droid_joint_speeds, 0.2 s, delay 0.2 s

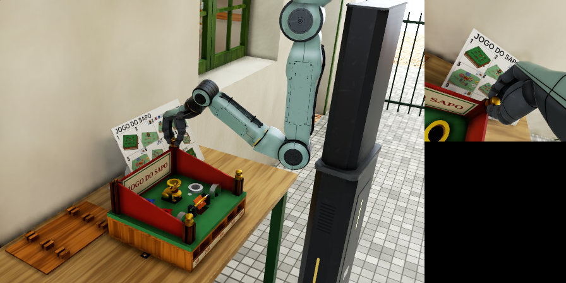R joints -17 -10 132 -20 -85 22, 489 67 227, 9 -5 -99, 98 -18 10, 12, tips 19 41 148, 31 71 150, 8 73 150, -14 52 68. Torso joints 780. Base. Camera -382 1115 857, 51 -75 -42, -82 -57 4

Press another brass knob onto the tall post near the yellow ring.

[0.00, -0.01, -0.06, 0.00, 0.06, 0.02, 1.00, 0.007, 0.049, -0.020, -0.003, -0.022, -0.007, -0.004, -0.025, -0.010, 0.000, 0.000, 0.000, 0.000, 0.000, 0.000, 0.00]
